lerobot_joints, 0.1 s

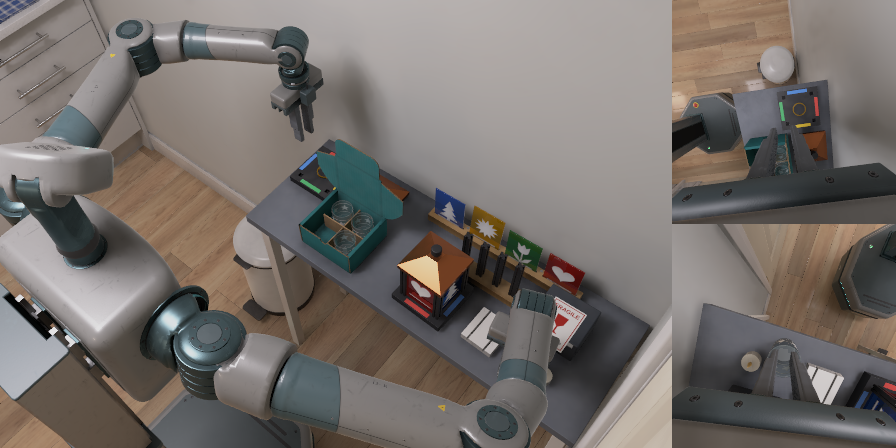R joints 79 72 -103 91 86 -67 11, 535 -559 50, 0 0 -100, -16 99 0, 21. L joints 93 28 -93 87 93 -88 -31, 669 139 231, 0 0 -100, 100 0 0, 24. Torso joints 766. Base. Camera -80 -713 1405, 40 42 -81, 64 -76 -7
{"right_j1.pos": 79.3, "right_j2.pos": 71.8, "right_j3.pos": -102.6, "right_j4.pos": 91.2, "right_j5.pos": 85.9, "right_j6.pos": -67.2, "right_j7.pos": 11.3, "right_grip.pos": 17, "left_j1.pos": 93.0, "left_j2.pos": 28.0, "left_j3.pos": -93.1, "left_j4.pos": 87.2, "left_j5.pos": 92.6, "left_j6.pos": -88.3, "left_j7.pos": -31.0, "left_grip.pos": 19, "t1.pos": 765.7, "forward.pos": 0.0, "left.pos": 0.0, "turn_left.pos": 0.0}

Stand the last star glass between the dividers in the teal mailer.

{"right_j1.pos": 79.7, "right_j2.pos": 72.0, "right_j3.pos": -102.5, "right_j4.pos": 91.5, "right_j5.pos": 86.0, "right_j6.pos": -67.8, "right_j7.pos": 11.4, "right_grip.pos": 20, "left_j1.pos": 93.0, "left_j2.pos": 28.1, "left_j3.pos": -93.1, "left_j4.pos": 87.2, "left_j5.pos": 92.5, "left_j6.pos": -88.3, "left_j7.pos": -31.0, "left_grip.pos": 19, "t1.pos": 765.7, "forward.pos": 0.0, "left.pos": 0.2, "turn_left.pos": 0.0}
